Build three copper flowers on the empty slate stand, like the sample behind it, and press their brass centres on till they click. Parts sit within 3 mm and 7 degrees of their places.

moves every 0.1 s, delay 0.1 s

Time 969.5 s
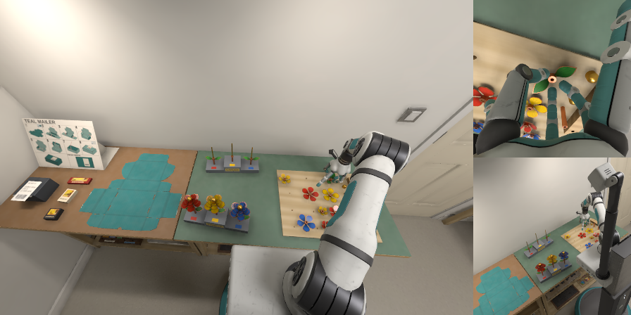C549 R638715395500600500575500434026t500479647i613464629m513517646r488517647l387463629e595589328

hold
hold
hold
Rt500504500m498498500r502496500
Rt500505500m497497500r503495500
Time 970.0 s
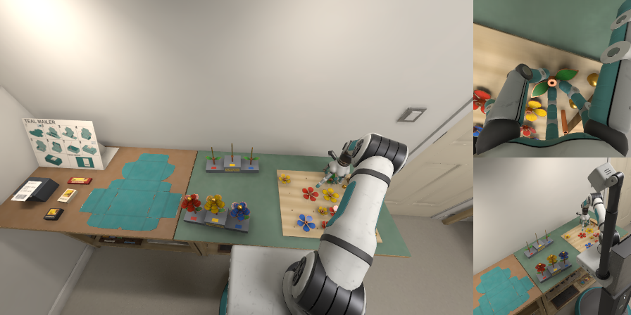C549 R638716395500600500575500434025t500480647i613464629m512516646r488517647l387463629e595589328

Rt500505500m497496500r504495499
Rt500505500m497496500r504495499
Rt500504500m497496500
Rt500501499m500499499r501499499
Rt500504497i498500501m498498498r502497497l502501502
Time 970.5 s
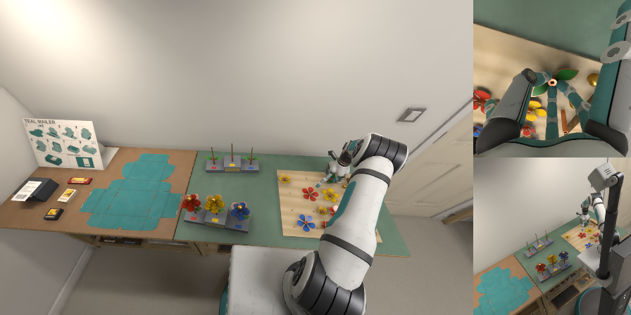C549 R638716395500600500575500434014t500485647i613464629m509512647r492512647l387463629e595589328

Ri495501504l505502505
Rt500505497i494502505m498497498r502496498l506502505
Rt500505498i494502505l506502505
Ri494502505l506502504
Ri494502505r503496498l506502505
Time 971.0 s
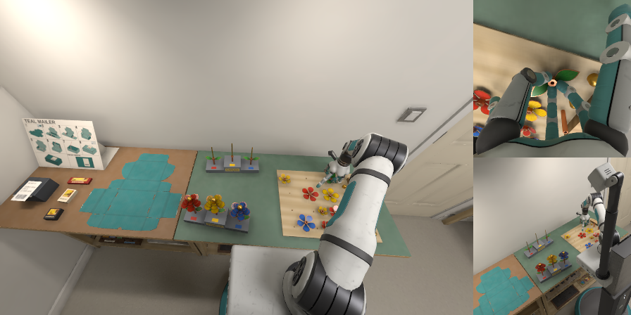C549 R638716395500600500575500434013t500486646i605466636m508512646r492512646l395466636e595589328

Ri494502504l506502504
R499495499i495502503l506502504
R499487499l502501501
R494477500500497500500i496501503l503501502
R486470501500493500500i495501503l504501502
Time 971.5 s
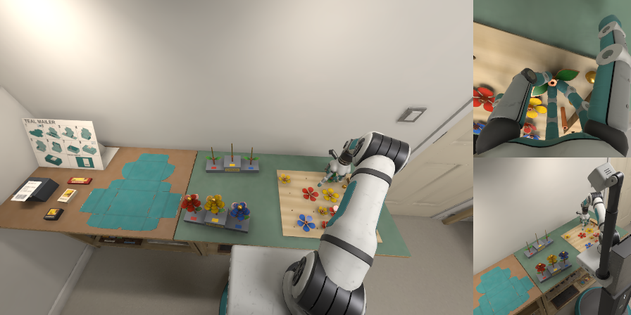C549 R637711395500600500576500435012t500486646i598468641m509512646r492512646l402468640e594585327

R475470503500489500500
R465476505500485500500i499500500r502495498
R460481506500482500500i499501500l502500501
R458482506500481500500
R458482506500481500500
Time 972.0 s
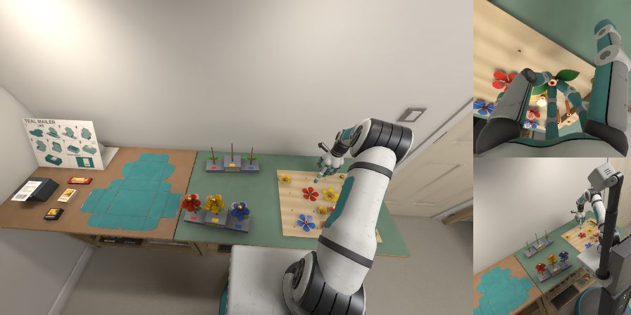C549 R620699398500600500591500459012t500486646i593470643m509512646r492511647l406469643e584572326

R459482506500481500500
R459482506500481500500
R459482506500481501500
R459483506499481501500
R460483506500481500500
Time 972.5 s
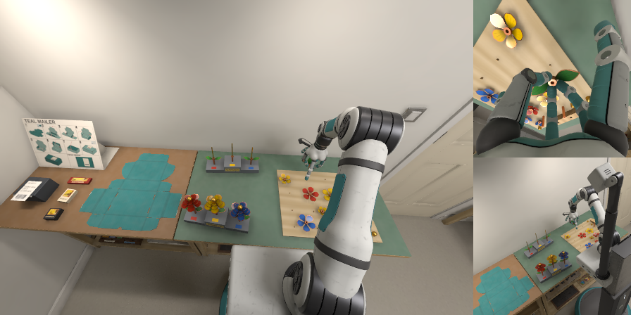C549 R597690402500600500600500494012t500486646i593470643m509512646r492511647l407469643e572564325

R460483506500481500500
R459482506500481501500
R459482506500482501500
R460482506500482500500
R460482506500481500500
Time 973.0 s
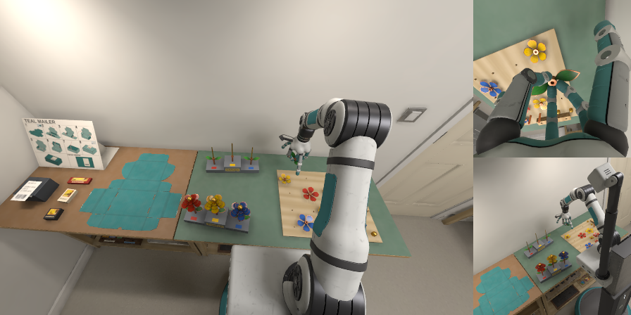C549 R575681406501600500596499529012t500486646i593470643m509512646r492511647l407469643e561558323

R459483506500481501500
R460482506500481501500m499498499r503496497
R460482506500481500500
R460483506500481500500
R460482506500481500500
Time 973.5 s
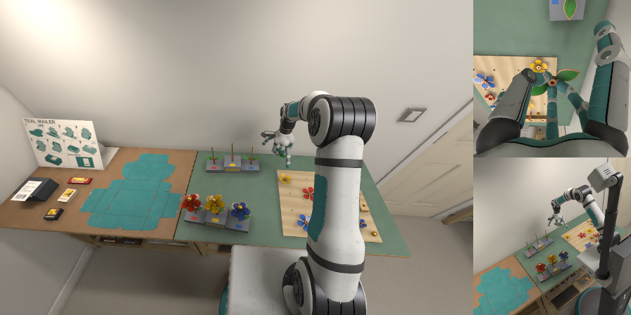C549 R551671410501600500577500564012t500486646i593470643m509512646r492511646l407469643e551556322

R460482506500481501500
R460482505500481501500
R460482506500481500500
R460482506500481500500
R460483506500482501500
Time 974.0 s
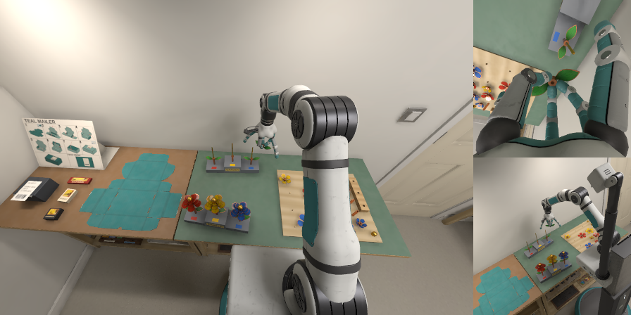C549 R531662413501600500552500586012t500486646i593470643m509512646r492511646l407469643e542556321

R461483506500482501500
R461482506500481500500
R460482506500481500500
R460483505500481501500
R461485505500481501500
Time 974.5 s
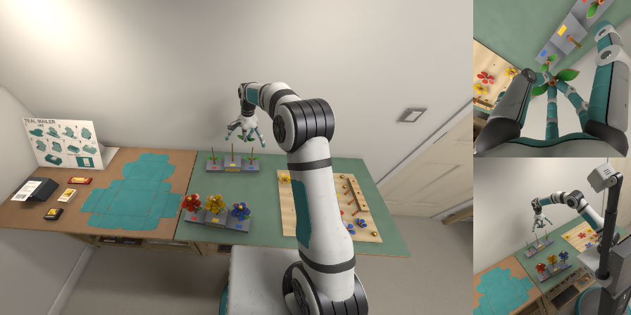C549 R509653417500600500519500598012t500486646i593470643m509512646r492511646l407469643e533559323

R465494505500483500500
R471508504500486500500
R480516502500490501500
R491515501
R498509500501499500500
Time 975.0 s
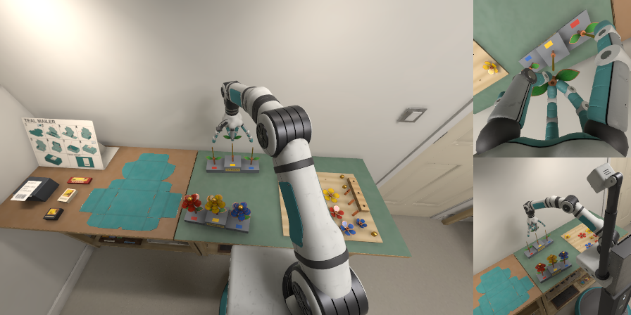C550 R495658419500600500497500600012t500486646i593470643m509512646r492511646l407469643e527565326

hold
R501500498t500506497
hold
hold
hold
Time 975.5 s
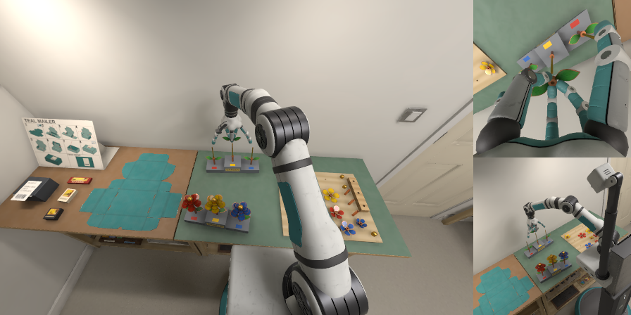C549 R495658419500600500496500600012t500487646i593470643m509512646r492511646l407469643e527566326

hold
R503498498
hold
hold
hold
R501504499
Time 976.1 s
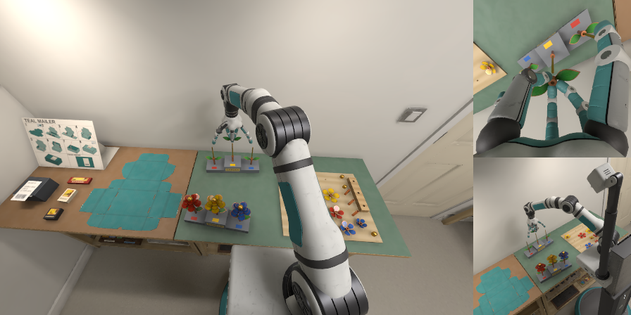C549 R495658419500600500496500600012t500487646i593470643m509512646r492511646l407469643e527565326

R502509499
R502512499
R502512499
R501510498
R501509498
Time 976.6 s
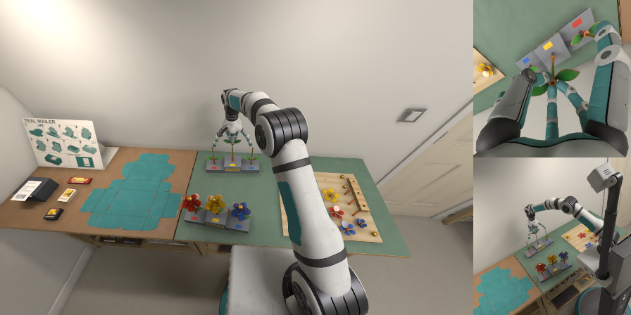C550 R496665419501600500496500600012t500487646i593470643m509512646r492511646l407469643e526567328

R501511499
R501515499
R501523499
R501530499
R501534499
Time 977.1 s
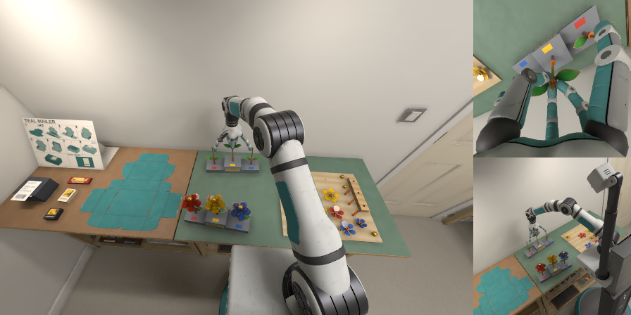C549 R495676419501600500496500600012t500487646i593470643m509512646r492511646l407469643e525572330

R501532499
R501527498
R501521498
R501513499
R501508499
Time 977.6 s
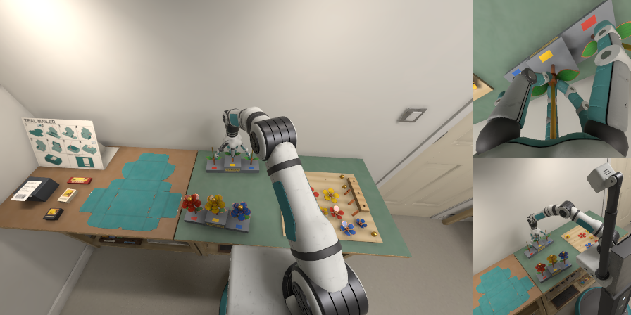C550 R495690419501600500496500600012t500487646i593470643m509512646r492511646l407469643e524578334

hold
hold
hold
hold
R501499499t500503499m500499500r501498499
Rt500499500m500499500r500499500
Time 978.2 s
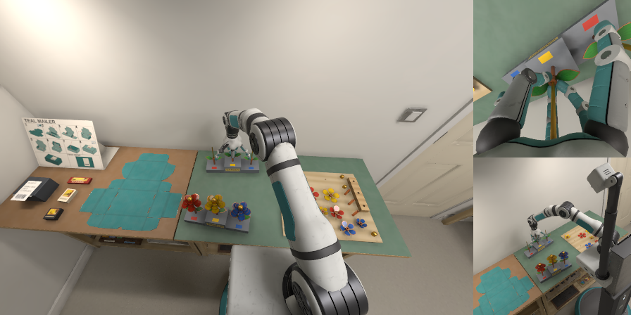C549 R495691419500600500496500600013t500486647i593470643m509513646r492512646l407469643e524579334

Rm500501500r500501500
Rm500501500r500501500
Rt500499500m501501500r499501500
Rm501501500
Rt500496500m502503500r498503500
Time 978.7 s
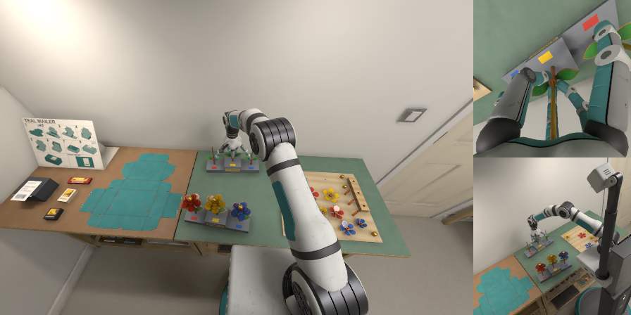C549 R495691419500600500496500600016t500484647i593470643m510514646r491513647l407469643e524579334

Rt500496500i508497495r498503500l492498495
Ri514495491m501501500l487496492
Ri515495490l486496490
Rt500499500i511496492r499501500l489497491
Ri506498495l493498494
